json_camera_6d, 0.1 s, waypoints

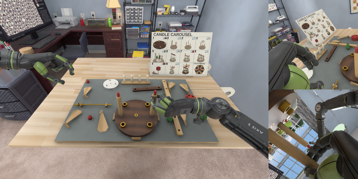R 88 37 480, -70 -48 52, -71 50 -49, 15, tips 16 32 124, 23 62 125, 7 61 125, -10 43 56, -22 42 51. L -267 -50 450, 55 63 54, -59 76 -28, 32, tips 15 -23 125, 23 -70 125, 6 -70 125, -10 -40 66, -22 -39 60. Base. Head 0 42. Camera 502, 0 -74 -67
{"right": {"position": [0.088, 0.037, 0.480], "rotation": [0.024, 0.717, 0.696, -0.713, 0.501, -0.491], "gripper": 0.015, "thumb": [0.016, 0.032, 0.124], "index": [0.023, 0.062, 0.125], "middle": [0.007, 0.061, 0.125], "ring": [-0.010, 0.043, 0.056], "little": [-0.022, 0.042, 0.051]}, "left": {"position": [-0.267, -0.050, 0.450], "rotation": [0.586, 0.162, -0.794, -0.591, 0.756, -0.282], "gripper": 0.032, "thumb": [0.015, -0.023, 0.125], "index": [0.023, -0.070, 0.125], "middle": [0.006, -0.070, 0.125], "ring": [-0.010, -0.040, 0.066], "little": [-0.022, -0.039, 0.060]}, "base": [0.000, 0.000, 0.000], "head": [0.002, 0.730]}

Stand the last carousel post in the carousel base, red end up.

{"right": {"position": [0.088, 0.043, 0.485], "rotation": [0.024, 0.718, 0.696, -0.713, 0.500, -0.492], "gripper": 0.000, "thumb": [0.016, 0.043, 0.121], "index": [0.023, 0.058, 0.124], "middle": [0.006, 0.053, 0.122], "ring": [-0.010, 0.042, 0.056], "little": [-0.021, 0.041, 0.052]}, "left": {"position": [-0.268, -0.050, 0.450], "rotation": [0.586, 0.161, -0.794, -0.590, 0.756, -0.282], "gripper": 0.033, "thumb": [0.015, -0.023, 0.125], "index": [0.023, -0.071, 0.125], "middle": [0.006, -0.070, 0.125], "ring": [-0.010, -0.040, 0.066], "little": [-0.022, -0.039, 0.060]}, "base": [0.000, 0.000, 0.000], "head": [0.008, 0.735]}
